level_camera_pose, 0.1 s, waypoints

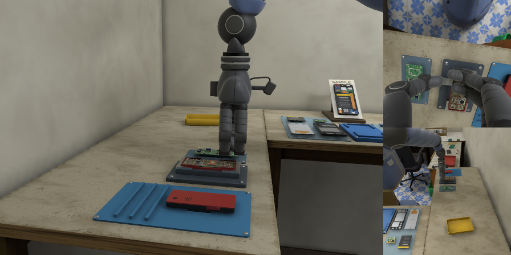R 88 209 666, -1 100 0, -11 0 -99, 11, tips 0 -19 159, 15 10 159, -15 20 160. Camera 251, 0 23 97, 100 -1 0
R522552416499600500489500401011t500500500i500500500m500500500

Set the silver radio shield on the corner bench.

R526553434499600500489500401010t500501499m500497499
